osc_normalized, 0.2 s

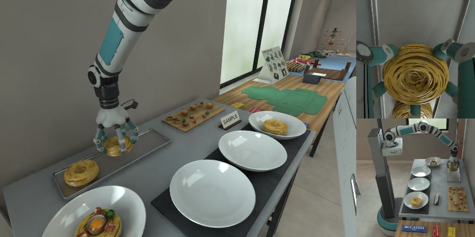R 735 -58 63, 0 0 -100, -50 87 0, 93, tips 0 -54 146, 51 -16 147, 32 44 146, -33 45 146, -52 -17 147. Base. Camera 223 284 456, 51 -73 -46, -83 -56 -3

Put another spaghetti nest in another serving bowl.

[-0.173, -0.103, 0.149, -0.007, 0.000, -0.077, 0.02, 0.000, 0.000, 0.000, 0.000, 0.000, 0.000, 0.000, 0.000, 0.000, 0.000, 0.000, 0.000, 0.000, 0.000, 0.000, 0.000, 0.000, 0.000]
